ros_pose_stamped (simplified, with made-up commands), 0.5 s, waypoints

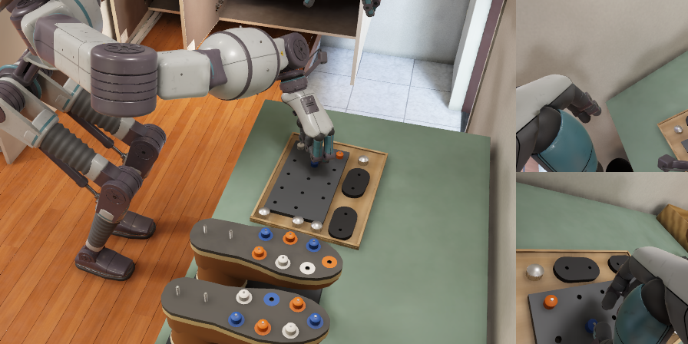R 758 -222 53, 1 0 -100, 65 -76 0, 9, tips 24 37 133, 26 79 135, 9 55 92. L 760 -24 346, 0 0 -100, -100 0 0, 119, tips 22 14 152, 30 -130 154, 6 -130 154. Base. Camera 922 -1332 1052, -19 70 -69, 97 26 0
right_pose: {position: {x: 0.7577, y: -0.2222, z: 0.0533}, orientation: {x: -0.938, y: -0.346, z: -0.004, w: 0.001}}
right_gripper: {position: 0.0090}
right_thumb: {thumb_x: 0.0241, thumb_y: 0.0375, thumb_z: 0.1335}
right_index: {index_x: 0.0260, index_y: 0.0791, index_z: 0.1354}
right_middle: {middle_x: 0.0086, middle_y: 0.0545, middle_z: 0.0925}
left_pose: {position: {x: 0.7602, y: -0.0242, z: 0.3461}, orientation: {x: 0.707, y: -0.707, z: 0.000, w: 0.000}}
left_gripper: {position: 0.1190}
left_thumb: {thumb_x: 0.0215, thumb_y: 0.0136, thumb_z: 0.1519}
left_index: {index_x: 0.0299, index_y: -0.1296, index_z: 0.1536}
left_middle: {middle_x: 0.0058, middle_y: -0.1302, middle_z: 0.1545}
base: {forward: 0.0000, left: 0.0000, turn_left: 0.000}

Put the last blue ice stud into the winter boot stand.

right_pose: {position: {x: 0.7586, y: -0.2232, z: 0.0213}, orientation: {x: -0.938, y: -0.346, z: -0.004, w: 0.001}}
right_gripper: {position: 0.0030}
right_thumb: {thumb_x: 0.0241, thumb_y: 0.0415, thumb_z: 0.1335}
right_index: {index_x: 0.0270, index_y: 0.0742, index_z: 0.1354}
right_middle: {middle_x: 0.0086, middle_y: 0.0547, middle_z: 0.0925}
left_pose: {position: {x: 0.7601, y: -0.0242, z: 0.3460}, orientation: {x: 0.707, y: -0.707, z: -0.001, w: 0.000}}
base: {forward: 0.0001, left: -0.0001, turn_left: 0.000}
